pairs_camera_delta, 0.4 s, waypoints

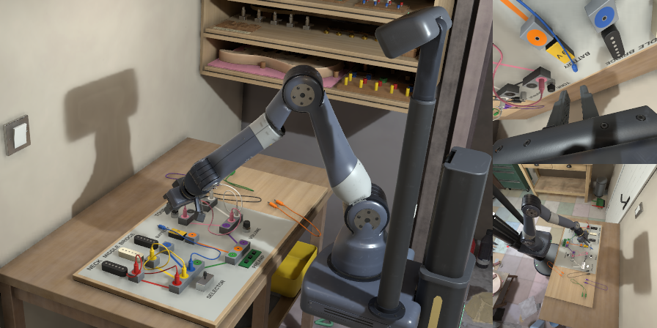R -210 125 1880, -48 44 76, -73 27 -62, 20. Base. Camera 1035, 5 -90 -43

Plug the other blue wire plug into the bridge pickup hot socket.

position x=-4 y=+45 z=+24 rotation rx=-1.0 ry=+0.6 rz=+0.7 | base forward=+0 left=+0 turn_left=+0.0
